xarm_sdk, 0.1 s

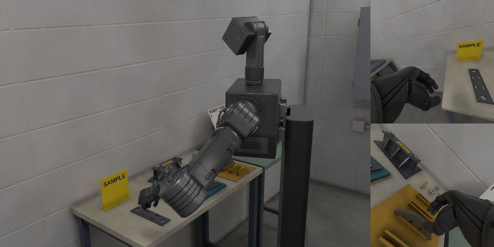R 256 -644 96, 4 -2 -100, 91 -40 5, 21, tips 13 23 104, 20 56 105, 6 57 105, -8 34 56, -18 33 50. L 401 153 190, 7 -44 -89, -98 -19 1, 14, tips 13 -26 104, 20 -52 105, 5 -52 105, -9 -33 56, -18 -33 50. Base. Camera -82 1283 870, 28 -92 -29, -96 -28 -3
right.set_servo_cartesian([255.7, -643.9, 95.6, 177.2, 0.0, 66.4])
right.set_gripper_position(224)
right.move_thumb(12.8, 22.6, 104.2)
right.move_index(19.8, 56.3, 105.2)
right.move_middle(5.7, 56.5, 105.5)
right.move_ring(-8.1, 34.0, 55.5)
right.move_little(-17.6, 33.2, 49.9)
left.set_servo_cartesian([400.7, 152.6, 190.5, 179.3, -26.5, -78.9])
left.set_gripper_position(144)
left.move_thumb(12.8, -26.0, 104.1)
left.move_index(20.1, -52.4, 105.3)
left.move_middle(5.4, -52.1, 105.2)
left.move_ring(-8.6, -33.5, 55.7)
left.move_little(-17.6, -33.0, 49.8)
base.move(0.0, 0.0, 0.0)

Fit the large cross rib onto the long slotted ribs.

right.set_servo_cartesian([255.0, -642.9, 91.9, 177.2, 0.1, 66.4])
right.set_gripper_position(228)
right.move_thumb(13.0, 22.7, 104.2)
right.move_index(19.7, 56.4, 105.1)
right.move_middle(5.7, 56.6, 105.5)
right.move_little(-17.4, 33.2, 50.0)
left.set_servo_cartesian([400.7, 152.6, 190.5, 179.2, -26.7, -78.9])
left.set_gripper_position(149)
left.move_thumb(13.2, -25.8, 104.5)
left.move_index(20.0, -52.9, 105.1)
left.move_middle(5.5, -52.2, 105.1)
left.move_ring(-8.7, -33.3, 55.7)
left.move_little(-17.3, -33.1, 49.8)
base.move(0.0, -0.2, 0.0)
